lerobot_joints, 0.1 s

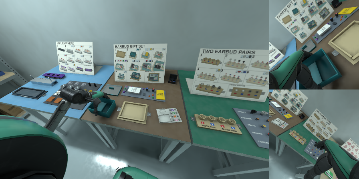R joints 113 124 -72 131 106 -81 -2, 302 -422 283, 0 0 -100, 98 21 0, 96, tips 15 -12 123, 21 106 124, 4 106 125, -13 107 122, -28 104 102. L joints -17 31 27 134 37 -77 8, 385 367 37, 1 0 -100, -100 -6 -1, 96, tips 15 22 118, 21 -109 123, 4 -98 125, -12 -99 122, -28 -100 105. Torso joints 228. Base. Camera 144 32 484, 67 30 -68, 36 -93 -5
{"right_j1.pos": 112.9, "right_j2.pos": 123.6, "right_j3.pos": -72.2, "right_j4.pos": 131.2, "right_j5.pos": 105.9, "right_j6.pos": -80.7, "right_j7.pos": -2.2, "right_grip.pos": 100, "right_thumb_x.pos": 15.1, "right_thumb_y.pos": -12.1, "right_thumb_z.pos": 123.1, "right_index_x.pos": 21.1, "right_index_y.pos": 105.7, "right_index_z.pos": 124.2, "right_middle_x.pos": 4.0, "right_middle_y.pos": 106.4, "right_middle_z.pos": 125.3, "right_ring_x.pos": -12.5, "right_ring_y.pos": 106.8, "right_ring_z.pos": 121.6, "right_little_x.pos": -28.1, "right_little_y.pos": 104.4, "right_little_z.pos": 102.2, "left_j1.pos": -17.4, "left_j2.pos": 31.3, "left_j3.pos": 27.1, "left_j4.pos": 134.2, "left_j5.pos": 37.2, "left_j6.pos": -77.4, "left_j7.pos": 8.0, "left_grip.pos": 100, "left_thumb_x.pos": 15.3, "left_thumb_y.pos": 22.3, "left_thumb_z.pos": 118.0, "left_index_x.pos": 21.0, "left_index_y.pos": -109.2, "left_index_z.pos": 122.8, "left_middle_x.pos": 4.0, "left_middle_y.pos": -98.5, "left_middle_z.pos": 124.9, "left_ring_x.pos": -12.4, "left_ring_y.pos": -98.7, "left_ring_z.pos": 121.7, "left_little_x.pos": -27.8, "left_little_y.pos": -99.6, "left_little_z.pos": 104.5, "t1.pos": 228.1, "forward.pos": 0.0, "left.pos": 0.0, "turn_left.pos": 0.0}

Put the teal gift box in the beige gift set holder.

{"right_j1.pos": 112.9, "right_j2.pos": 123.5, "right_j3.pos": -72.2, "right_j4.pos": 131.2, "right_j5.pos": 105.9, "right_j6.pos": -80.7, "right_j7.pos": -2.1, "right_grip.pos": 100, "right_thumb_x.pos": 14.9, "right_thumb_y.pos": -12.0, "right_thumb_z.pos": 123.1, "right_index_x.pos": 21.1, "right_index_y.pos": 105.6, "right_index_z.pos": 124.3, "right_middle_x.pos": 3.9, "right_middle_y.pos": 106.3, "right_middle_z.pos": 125.3, "right_ring_x.pos": -12.6, "right_ring_y.pos": 106.7, "right_ring_z.pos": 121.6, "right_little_x.pos": -28.2, "right_little_y.pos": 104.3, "right_little_z.pos": 102.2, "left_j1.pos": -17.4, "left_j2.pos": 31.4, "left_j3.pos": 27.0, "left_j4.pos": 134.0, "left_j5.pos": 37.1, "left_j6.pos": -77.5, "left_j7.pos": 8.0, "left_grip.pos": 93, "left_thumb_x.pos": 15.2, "left_thumb_y.pos": -1.3, "left_thumb_z.pos": 126.0, "left_index_x.pos": 21.0, "left_index_y.pos": -101.9, "left_index_z.pos": 125.7, "left_middle_x.pos": 4.0, "left_middle_y.pos": -101.2, "left_middle_z.pos": 126.0, "left_ring_x.pos": -12.5, "left_ring_y.pos": -100.2, "left_ring_z.pos": 121.3, "left_little_x.pos": -27.8, "left_little_y.pos": -106.4, "left_little_z.pos": 100.4, "t1.pos": 228.0, "forward.pos": 0.0, "left.pos": 0.0, "turn_left.pos": 0.0}
